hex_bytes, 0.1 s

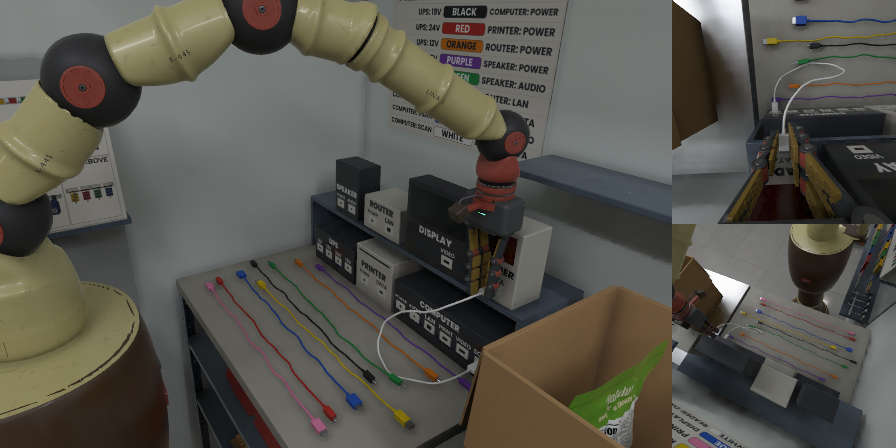R 272 458 784, 3 100 4, -54 -2 84, 16. Base. Camera 660, 0 40 92, 100 0 0

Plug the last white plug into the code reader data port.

7D17F4803800800800EFA7FD8007FD
